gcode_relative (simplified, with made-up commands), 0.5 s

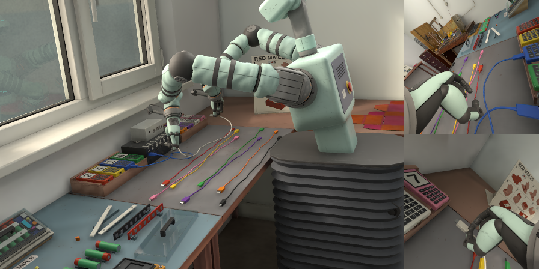R 533 -208 62, 11 -1 -99, -5 -100 0, 0, tips 14 32 91, 16 43 92, 5 38 52. L 518 232 65, 11 9 -99, 69 -73 1, 10, tips 15 -24 90, 14 -56 92, 5 -36 62. Base. Camera -238 1489 573, 43 -85 -30, -90 -42 -8

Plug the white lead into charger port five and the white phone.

T1 G91 G1 X6.7 Y13.6 Z-1.0 A0.0 B-0.3 C0.8 S0.0
T2 G91 G1 X-21.4 Y50.6 Z-3.2 A0.9 B-0.8 C19.4 S9.6
